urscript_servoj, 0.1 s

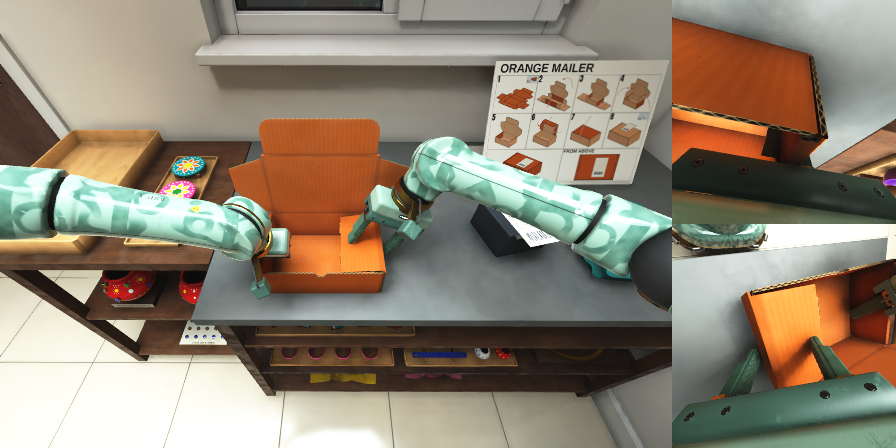R joints 79 27 -78 83 111 -83 72, 546 -53 829, -2 43 -90, -4 90 43, 70. L joints 97 34 -116 106 67 -72 112, 547 156 783, 45 1 -89, -3 100 0, 9. Torso joints 257. Base. Head 2 48. Camera 179 3 1290, 67 2 -74, 3 -100 0
servoj([1.3744, 0.4771, -1.3550, 1.4562, 1.9335, -1.4458, 1.2620]) # right
rq_move(93) # right
servoj([1.6895, 0.5886, -2.0260, 1.8442, 1.1771, -1.2576, 1.9529]) # left
rq_move(234) # left
set_torso([0.257])
set_base([0.000, 0.000, 0.0000])
set_head([0.0349, 0.8389])

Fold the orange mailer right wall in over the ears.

servoj([1.4196, 0.4194, -1.4554, 1.4439, 1.8305, -1.5130, 1.3933]) # right
rq_move(126) # right
servoj([1.6842, 0.5886, -2.0256, 1.8463, 1.1557, -1.2572, 1.9657]) # left
rq_move(255) # left
set_base([0.000, 0.000, 0.0002])
